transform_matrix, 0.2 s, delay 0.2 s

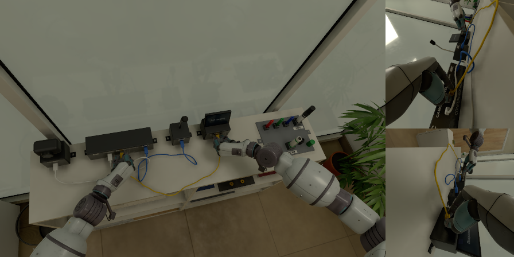R 679 -76 50, 75 26 -61, -31 95 2, 0, tips 23 44 152, 25 72 155, 9 56 79. L 555 332 52, 79 15 -59, -49 74 -46, 1, tips 8 -39 152, 26 -67 155, 9 -56 79. Camera 233 162 1054, 43 -10 -90, 3 -99 13
right matrix: -0.582 -0.315 0.750 0.679 -0.173 0.949 0.264 -0.076 -0.795 0.024 -0.606 0.050; gripper: 0.000; thumb: 0.023 0.044 0.152; index: 0.025 0.072 0.155; middle: 0.009 0.056 0.079
left matrix: -0.364 -0.490 0.792 0.555 -0.658 0.737 0.154 0.332 -0.659 -0.465 -0.591 0.052; gripper: 0.001; thumb: 0.008 -0.039 0.152; index: 0.026 -0.067 0.155; middle: 0.009 -0.056 0.079

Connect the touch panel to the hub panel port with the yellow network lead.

right matrix: -0.575 -0.312 0.756 0.694 -0.172 0.950 0.262 -0.074 -0.800 0.021 -0.600 0.047; thumb: 0.027 0.085 0.133; index: 0.033 0.029 0.131
left matrix: -0.367 -0.491 0.790 0.543 -0.657 0.738 0.153 0.328 -0.658 -0.463 -0.594 0.048; gripper: 0.014; thumb: 0.020 -0.034 0.153; index: 0.024 -0.080 0.154; middle: 0.009 -0.056 0.086
